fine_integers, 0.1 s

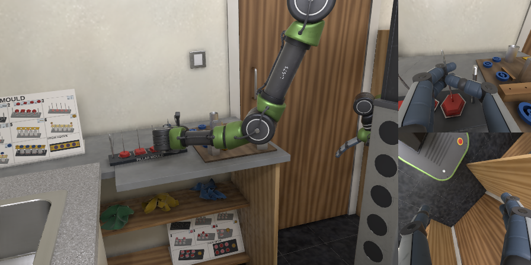R 179 -159 824, 26 16 -95, 72 62 30, 126, tips 0 -75 146, 12 74 147, -12 74 147. L 604 440 959, 96 -23 -14, -25 -96 -13, 0, tips 0 -21 124, 12 -24 149, -12 -24 149. Base. Camera -605 881 1384, 86 -39 -33, -43 -90 -6
17936,-15915,82433,12410,26694,3874,12610,0,-7489,14557,1152,7370,14671,-1151,7370,14671,60405,43989,95879,22797,-4208,20154,0,0,-2140,12422,1151,-2381,14858,-1152,-2358,14862,0,0,0

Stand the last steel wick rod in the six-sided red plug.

17932,-15912,82435,12408,26693,3862,12610,0,-7483,14560,1151,7360,14675,-1152,7360,14675,60525,43965,95439,22803,-4213,20148,23,0,-2268,12329,1151,-2018,14844,-1151,-1942,14774,2,-5,-1
